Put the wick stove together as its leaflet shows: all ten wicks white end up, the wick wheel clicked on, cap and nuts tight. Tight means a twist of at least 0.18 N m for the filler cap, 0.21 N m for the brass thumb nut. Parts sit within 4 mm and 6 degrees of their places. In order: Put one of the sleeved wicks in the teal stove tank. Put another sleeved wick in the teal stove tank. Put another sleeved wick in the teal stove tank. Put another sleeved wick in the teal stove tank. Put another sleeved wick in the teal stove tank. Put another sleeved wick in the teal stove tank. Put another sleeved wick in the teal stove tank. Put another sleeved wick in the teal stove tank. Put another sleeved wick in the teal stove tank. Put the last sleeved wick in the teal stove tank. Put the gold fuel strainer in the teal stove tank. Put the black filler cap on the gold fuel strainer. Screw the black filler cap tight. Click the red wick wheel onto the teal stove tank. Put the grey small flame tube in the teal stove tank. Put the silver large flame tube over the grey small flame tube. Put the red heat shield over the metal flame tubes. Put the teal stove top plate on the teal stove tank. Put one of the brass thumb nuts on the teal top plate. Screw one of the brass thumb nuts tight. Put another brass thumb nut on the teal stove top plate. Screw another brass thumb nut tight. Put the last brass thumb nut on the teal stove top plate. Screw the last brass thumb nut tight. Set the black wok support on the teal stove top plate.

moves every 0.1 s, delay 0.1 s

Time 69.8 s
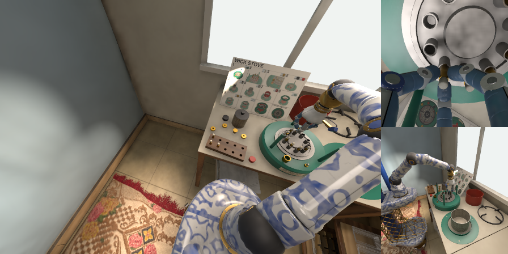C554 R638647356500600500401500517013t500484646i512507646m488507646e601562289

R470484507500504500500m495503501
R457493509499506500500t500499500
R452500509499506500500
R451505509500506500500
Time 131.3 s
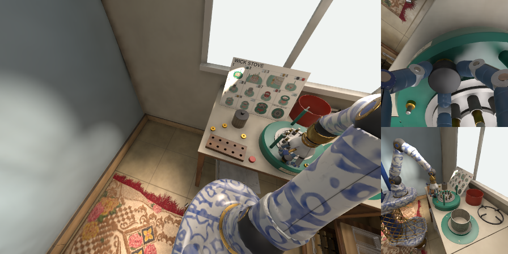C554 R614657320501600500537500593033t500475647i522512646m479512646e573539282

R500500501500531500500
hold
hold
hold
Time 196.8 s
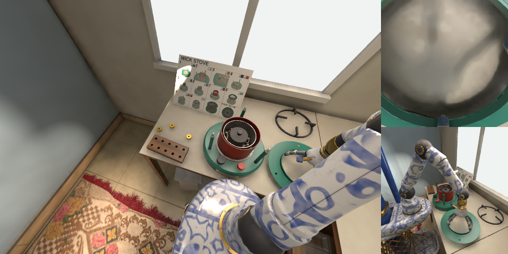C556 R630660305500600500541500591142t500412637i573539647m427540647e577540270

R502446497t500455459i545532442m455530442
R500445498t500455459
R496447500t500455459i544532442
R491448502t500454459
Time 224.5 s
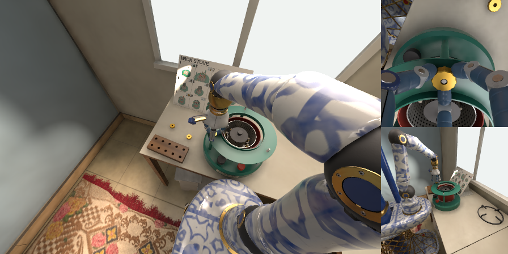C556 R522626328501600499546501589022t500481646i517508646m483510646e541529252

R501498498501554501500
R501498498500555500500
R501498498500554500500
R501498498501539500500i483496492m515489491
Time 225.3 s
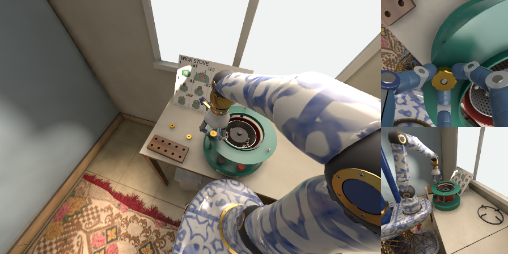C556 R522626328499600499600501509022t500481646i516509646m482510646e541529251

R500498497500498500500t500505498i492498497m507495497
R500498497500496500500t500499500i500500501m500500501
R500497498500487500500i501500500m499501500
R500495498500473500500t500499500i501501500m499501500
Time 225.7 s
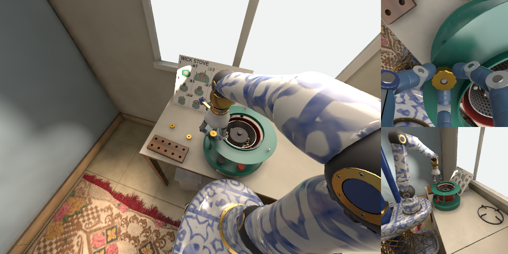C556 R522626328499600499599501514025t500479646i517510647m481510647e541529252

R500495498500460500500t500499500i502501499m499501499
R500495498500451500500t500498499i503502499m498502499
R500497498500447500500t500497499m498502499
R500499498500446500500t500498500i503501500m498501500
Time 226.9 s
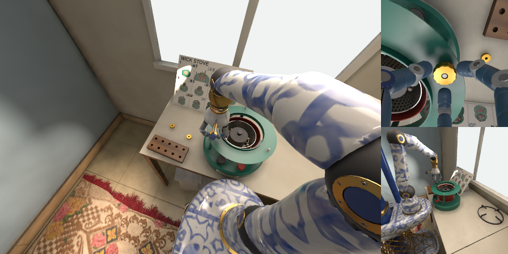C556 R522624328501600500415501553035t500475647i522513647m478513646e540528250

R500500497499446500500
R501499498500446500500
R500499497500445500500
R500500497500445500500
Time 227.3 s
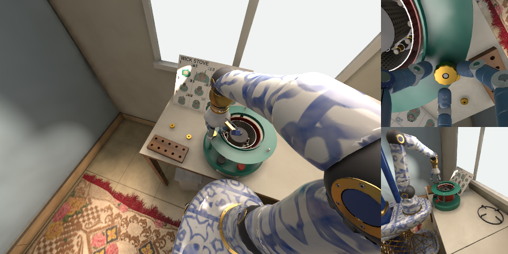C556 R522624328501600501404501472034t500475647i522513647m478513646e540528250

R500501497500445500500
R500501496500446500500
R501502496499446500500
R501504496499446500500
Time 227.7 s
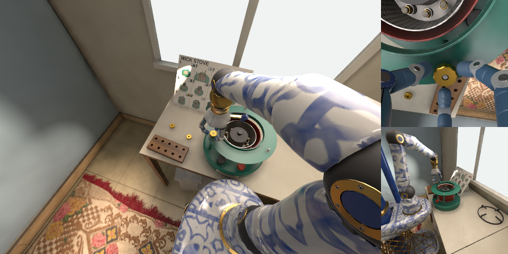C556 R522625328500600501448501415034t500475647i522513647m478513646e540528250

R500504497500460500500
R500501497501482500500
hold
R500499497500500500500
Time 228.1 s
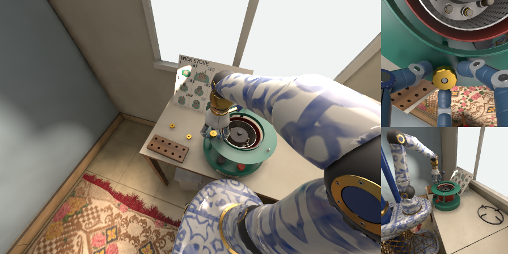C556 R522626328500600501493501400034t500475647i522513647m478513646e540529250

hold
hold
hold
R501500497500502500500t500504500i497498500m502498500
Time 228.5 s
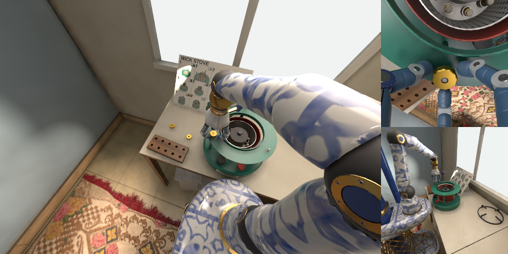C556 R522626328500600501492501400034t500475647i522513647m478513646e540529250

R501500497500504500500t500506500i495497500m504498500
R500499497500503500500m504498500
R500499497500505500500t500506500i495497500m504498500
R500499497500517500500t500501499i499499499m504497500
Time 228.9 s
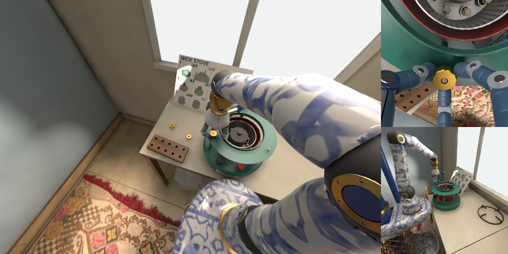C556 R522626328500600500487500401027t500480647i518511647m481511647e540529251

R500499497501531500500t500505498i493496497m505496498
R500500497501543500500t500510495i487493493m511492494
R500500498501550500500t500514493i482490490m516489490
R500499498500553500500m515490491
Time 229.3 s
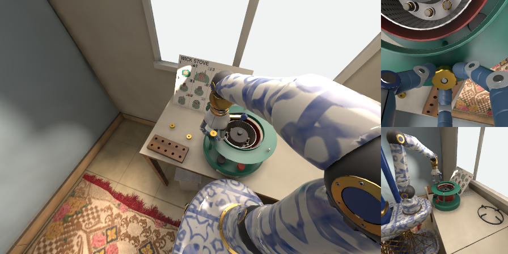C556 R522626328500600501439501421024t500481647i517510647m483511646e540529250

R500499498500555500500t500513494
R500499499501554500500i483491491
R500499498501554500500m513489492
R500499499501554501500
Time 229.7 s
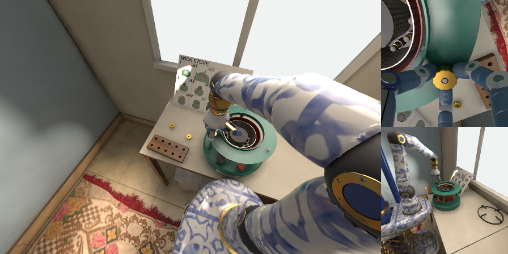C556 R522626328501600500400501503023t500481646i517510646m483512646e541529251

R500499499501555500500
R500499499501554500500
R500499499501554500500
R500499499501555500500
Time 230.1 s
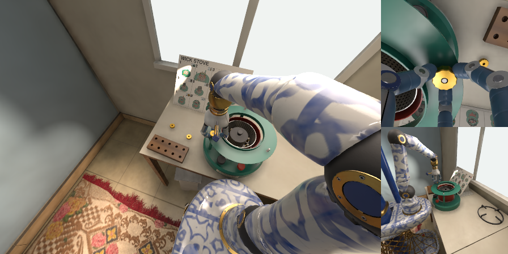C556 R522626328501600500436501577023t500481646i517510646m483511646e541529252

R500499499501554501500
R501498499501554501500
R501498499500555500500i483492491m513489492
R500499499500555500500
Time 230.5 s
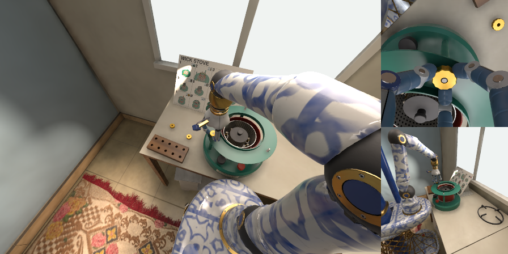C556 R522626328501600499504501600023t500481646i517509646m483511646e541529252

R500499499501554500500
R501498498501554500500
R501498498501554500500
R500498498501555500500
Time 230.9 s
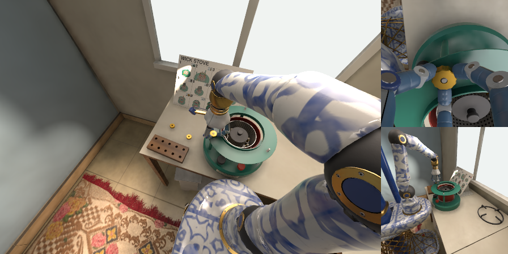C556 R522626328500600499577501564023t500481646i517510646m483510646e541529252

R500498498501551500500
R500498498500531500500
hold
R500498498500501500500
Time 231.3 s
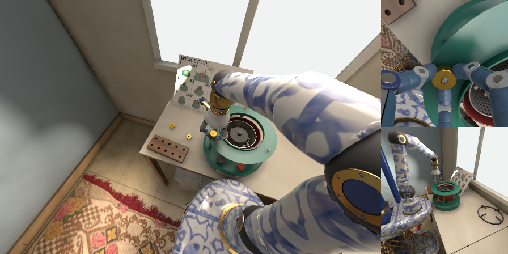C556 R522626328499600499600501510023t500481646i516510646m482510646e541529252

hold
Rt500510495i488493494m510491494
R500498498500498500500t500503498i496498498m504497498
R500498498500494500500t500499500i501500500m499500500
R500496498500482500500t500499500i501501500m499501500
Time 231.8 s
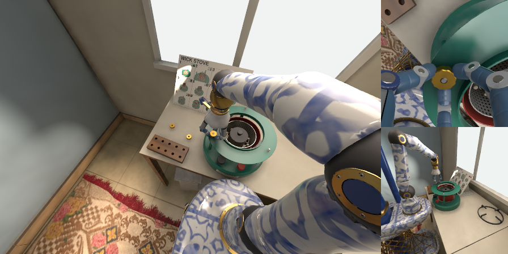C556 R522626328499600499599501512024t500480646i517510646m482510646e541529252

R500495498500469500500t500499500i502501500m499501500
R500495498500457500500t500498500i502501500m498502500
R500496498500449500500t500497500i503501500
R500498498500446500500t500498499
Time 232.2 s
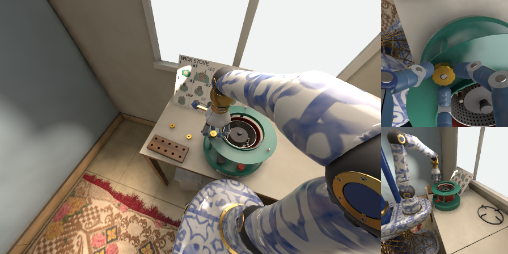C556 R522624328500600499572501569030t500476647i519512647m480512646e541529251

R499500498500445500500
R499500498500445500500t500499500m499500500
R500500498499445500500i501501500
R500500498499446499500e512503523
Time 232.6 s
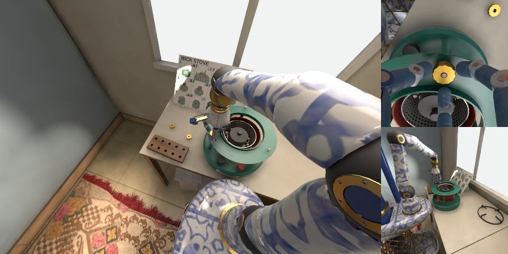C556 R522624328500600499496501600033t500475646i521512647m479512646e541529251

R499500498500445500500
R500499498500445500500
R500500497500446500500
R500500498500445500500
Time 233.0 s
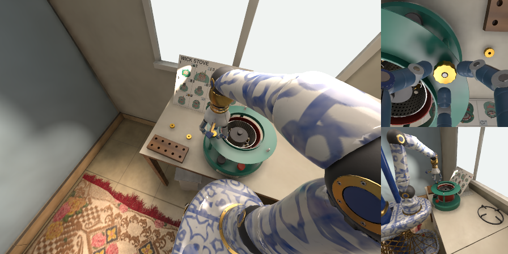C556 R522624328501600500423501564034t500474647i522513647m478512646e540529250

R500500498500445500500m500501500
R500500497499446500500
R500500497499445499500
R500499498500445500500
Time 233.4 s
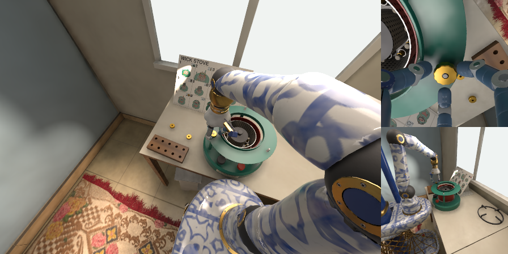C556 R522624328501600500400501495034t500474647i522513647m479513646e540529250

R500500498500445500500
R500501497500446500500
R500502497500445500500
R500503497500445500500
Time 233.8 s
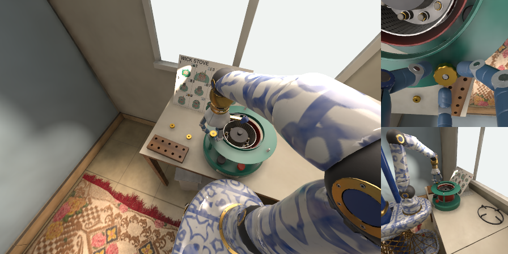C556 R522625328500600501446501416034t500474647i522513647m478513646e540528250

R500505497500449500500
R500503497500469500500
R500501497500490500500
hold
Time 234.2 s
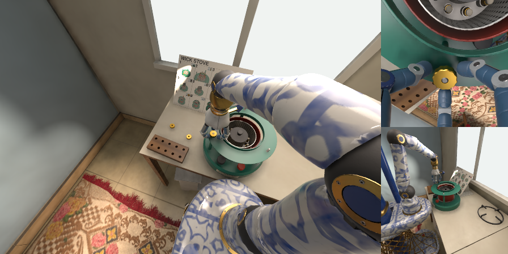C556 R522626328500600501492501400034t500474647i522513647m478513646e540529251

hold
R500499498500502500500t500503500i497498500m502498500
R500499498500503500500t500505500i495497500m504497500
R500499497500503500500t500505500
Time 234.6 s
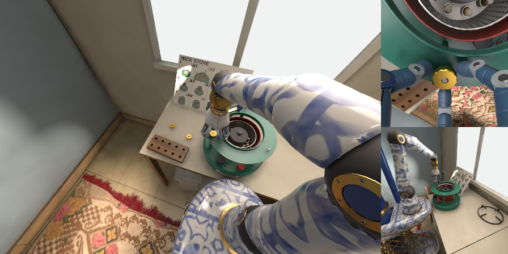C556 R522626328500600500490500401030t500477647i520512647m480512647e541529251

R500500497500505500500t500505500i495497500m504498500
R500500498500517500500t500505500i495497500m500500499
R500500498501531500500t500503499i495497498m505497498
R500500497501543500500t500507496i489494494m510493495
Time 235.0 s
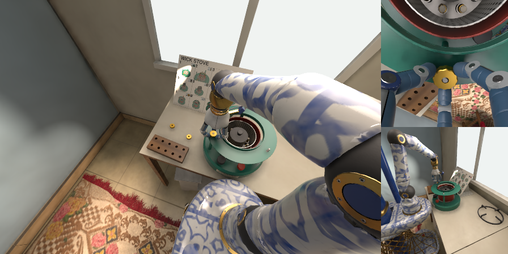C556 R522626328500600500471500404025t500480647i518510648m481511647e541529251

R500500497500551500500t500511494i483491490m516490492
R500500498500554500500t500513494i482491490m516491492
R500499498501554500500
R500499498501554500500
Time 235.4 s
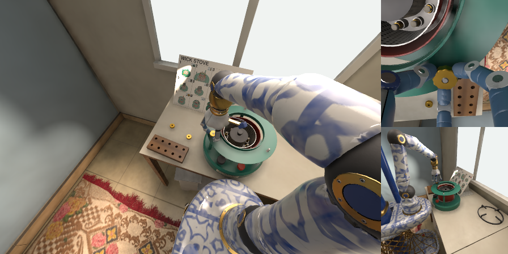C556 R522626328501600501412501452023t500481646i517509647m483510646e541529251

R500499499501555500500
R500499499501555500500
R499499499501554501500
R500499499501554501500
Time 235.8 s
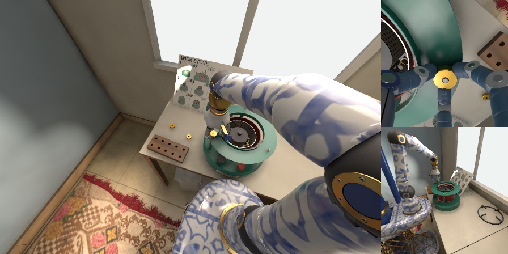C556 R522626328501600500410501543023t500481646i518509647m483509646e541529251

R500499499500555500500
R499499499500555500500
R500499499501554500500t500512494i481493490m514492493
R500499499501554500500
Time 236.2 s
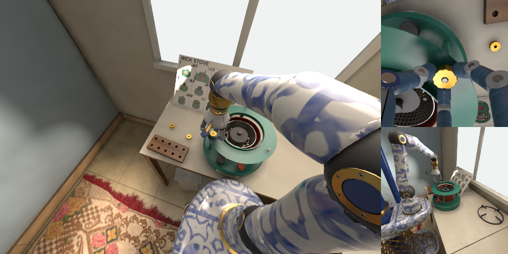C556 R522626328501600499473501596023t500480646i518509647m483509646e541529252

R500499499501554500500
R500498499501554500500
R500498499501554500500
R500499500501555501500
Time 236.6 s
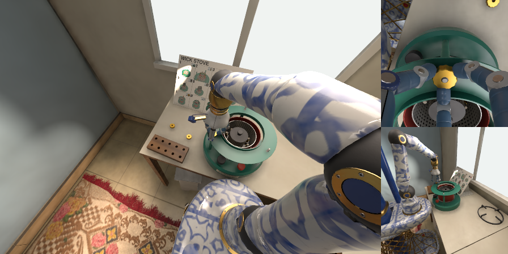C556 R522626328501600499544501590023t500480646i517509647m483509646e541529252

R500498499501555501500
R501498499501555500500i483492491m516494492
R500498499500550500500
R500498499500531500500
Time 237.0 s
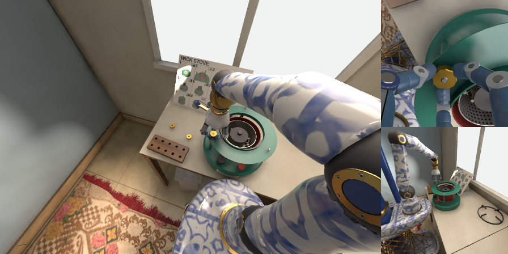C556 R522626328499600499598501519023t500480646i517509646m483509646e541529252

hold
hold
hold
R501498499501498500500t500507497i491496496m508497496
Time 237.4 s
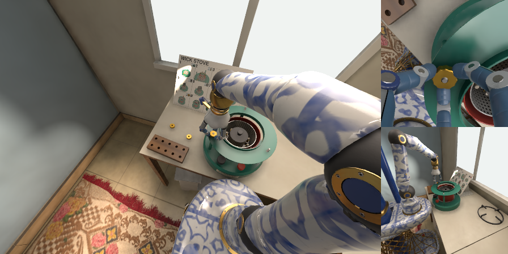C556 R522626328499600499600501509023t500480646i517509646m482509646e541529252

R501497499501494500500t500501500i499500500m501500500
R500496499500481500500t500499500i501501500m499501500
R500495499500468500500t500499500i502501500m499501500
R500495499500456500500t500498499m499502499
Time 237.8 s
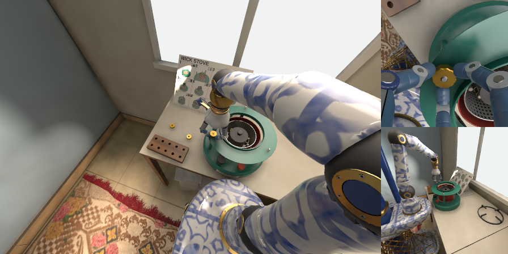C556 R522625328499600499596501529026t500479647i518511647m480509647e541529252

R500495498500448500500t500498499i503501499m499502499
R500498498500446500500t500497500i503501500m498502500
R499500498500446500500t500498500i503502500
R499500498499445500500m499501500
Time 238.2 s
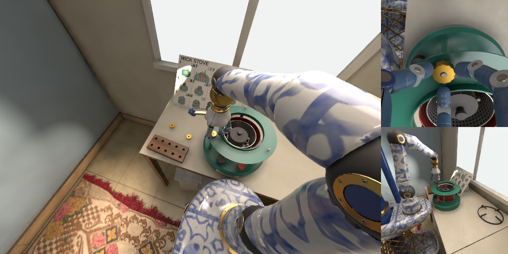C556 R522624328500600499538501593032t500476646i521512646m479511646e541529251

R500500498499445500500t500499500m499501500
R500500498500446500500
R500500498500446500500
R499500498500445499500m500501500
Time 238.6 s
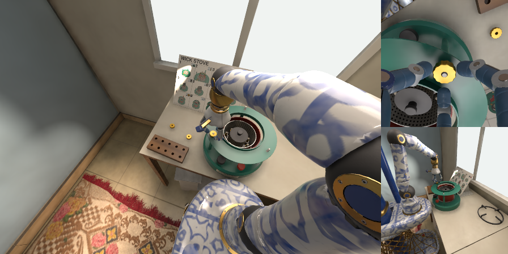C556 R522624328501600499456501590034t500475646i522513647m478512646e541529251

R499501498500445500500
R499500498500445500500e511502521
R500500498500445500500
R501499498500446500500
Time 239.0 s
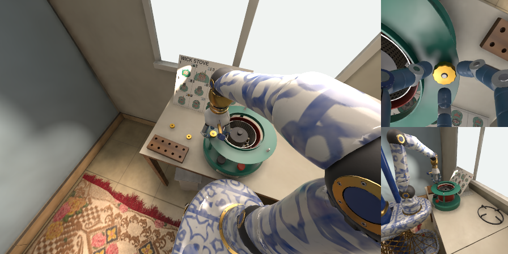C556 R522624328501600500404501526034t500475646i522513647m478513646e540529250

R500499497500445500500
R500500498500445500500
R500500498500445499500
R500501497500445499500
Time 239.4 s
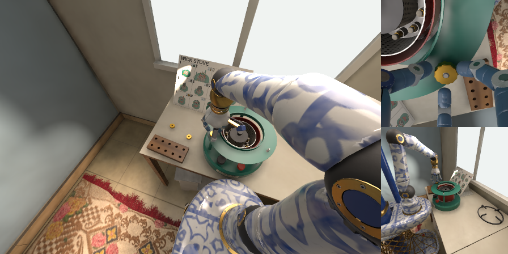C556 R522624328500600501417501445034t500475646i522513647m478513646e540528250

R500502497499446500500
R500504497499446500500
R500505497500449500500
R500503497500469500500
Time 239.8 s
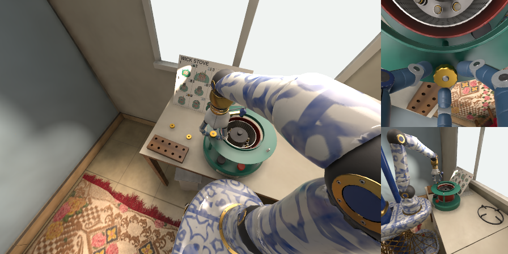C556 R522626328500600501483500401034t500475646i522513647m478513646e541529251

R500500497500490500500
hold
hold
R500500498
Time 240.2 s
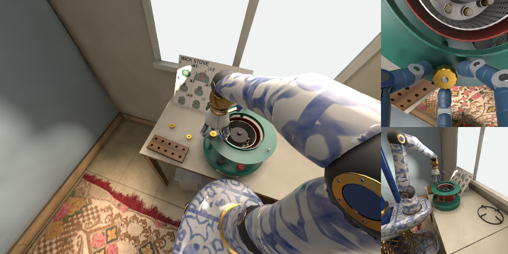C556 R522626328500600500492500400034t500475646i522513647m478513646e541529251

hold
Rt500504500i496497500m504498500
R500499497500502500500
R500499497500504500500t500504500i496497500
